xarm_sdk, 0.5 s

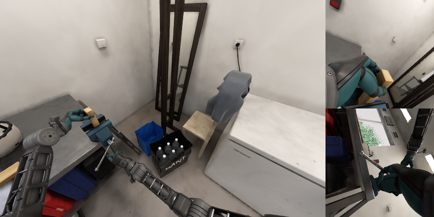R 693 9 858, 94 -3 -33, 25 70 66, 0, tips 33 78 95, 29 107 123, 5 40 64, -10 37 59. L 820 48 1138, 26 -87 -43, -96 -28 0, 34, tips 15 -21 124, 21 -70 125, 4 -71 125, -13 -71 122. Base. Camera 230 -48 1561, 62 -42 -66, -56 -83 0
right.set_servo_cartesian([693.1, 9.4, 857.7, 116.3, 42.1, 106.6])
right.set_gripper_position(0)
right.move_thumb(32.7, 77.9, 94.9)
right.move_index(28.9, 106.7, 122.8)
right.move_middle(5.2, 39.9, 64.2)
right.move_ring(-9.9, 37.5, 59.0)
left.set_servo_cartesian([819.7, 47.9, 1138.3, -179.5, -64.6, -74.0])
left.set_gripper_position(305)
left.move_thumb(15.5, -21.3, 124.4)
left.move_index(21.2, -70.3, 125.5)
left.move_middle(3.5, -71.1, 125.2)
left.move_ring(-12.7, -71.3, 121.9)
base.move(0.0, 0.0, 0.0)

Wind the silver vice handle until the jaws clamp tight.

right.set_servo_cartesian([690.0, 21.7, 970.4, 115.7, 45.0, 106.2])
right.move_thumb(32.8, 78.4, 94.4)
right.move_index(31.7, 113.9, 118.7)
right.move_middle(5.2, 39.5, 64.8)
right.move_ring(-9.9, 37.5, 58.9)
left.set_servo_cartesian([820.9, 48.9, 1138.2, -180.0, -64.5, -73.6])
left.set_gripper_position(176)
left.move_thumb(18.2, -49.3, 116.2)
left.move_index(20.5, -52.8, 120.4)
left.move_middle(3.8, -62.6, 122.9)
left.move_ring(-12.4, -66.3, 121.1)
base.move(-0.1, 0.0, 0.0)
